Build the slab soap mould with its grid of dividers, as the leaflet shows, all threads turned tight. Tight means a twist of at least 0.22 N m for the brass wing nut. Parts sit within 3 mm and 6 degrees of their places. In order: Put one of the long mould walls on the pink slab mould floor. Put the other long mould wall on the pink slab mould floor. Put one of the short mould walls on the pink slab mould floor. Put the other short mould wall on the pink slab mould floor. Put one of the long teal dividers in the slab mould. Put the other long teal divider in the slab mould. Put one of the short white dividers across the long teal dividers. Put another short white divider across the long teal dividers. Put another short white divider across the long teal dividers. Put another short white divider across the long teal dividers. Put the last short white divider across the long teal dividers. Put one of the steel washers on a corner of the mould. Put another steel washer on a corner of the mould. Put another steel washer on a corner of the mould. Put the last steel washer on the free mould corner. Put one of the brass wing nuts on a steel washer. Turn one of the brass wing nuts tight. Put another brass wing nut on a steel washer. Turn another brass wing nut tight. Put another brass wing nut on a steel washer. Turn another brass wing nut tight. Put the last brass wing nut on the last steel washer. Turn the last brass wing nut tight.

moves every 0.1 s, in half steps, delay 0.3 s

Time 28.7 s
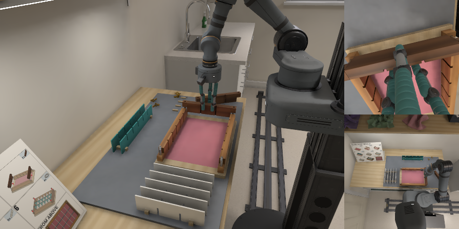C531 R539644513500600500597500522033e562517510

hold
R500512500
R500524500
R500524500
R500516500500500500515
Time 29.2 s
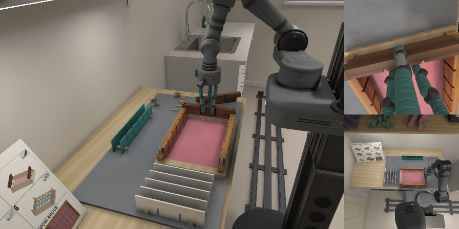C531 R538646513500600500597500522033e561518510

R500506500
R500502500
hold
R500496500
R500478500
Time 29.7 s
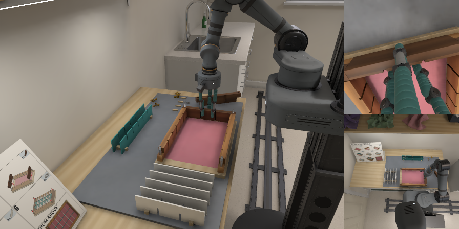C531 R538651513500600500598500522045e558521510

R502458499
R502444499
R504442505500498500500
R515456537500490500500
R530472575500482500500
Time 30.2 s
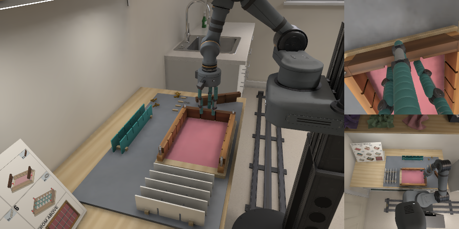C531 R539644513500600500597500522048e563515509

R541490601499472498500
R546502612499464498500e541508563
R547508613500458500500e540520568
R546508612500458500500e538518566
R542506602502464499500e534516555
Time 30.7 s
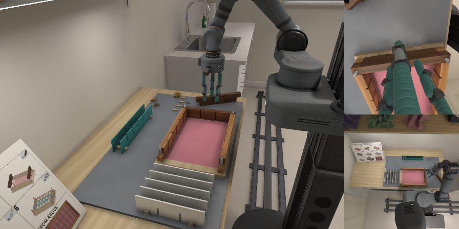C531 R545636530500600500592500538048e574512521

R535506588502472499500e528516546
R525504566502480499500
R518502547502488499500
R509502523
R502500508
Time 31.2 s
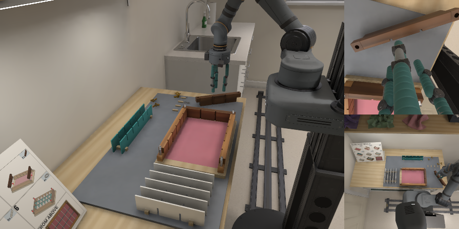C531 R556638557500600499576500565048e583516536

hold
hold
R500528500
R500554500
R500562500
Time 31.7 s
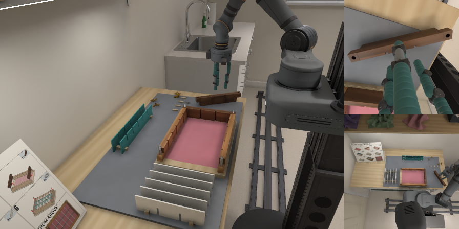C531 R558638561500600500573500568048e584517537

R498554501
R500546500501500502500
R500536500501500502476
R502520499
hold
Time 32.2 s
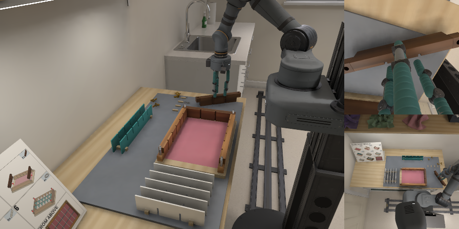C531 R558651561501600500573500568048e578526542

hold
hold
hold
hold
hold
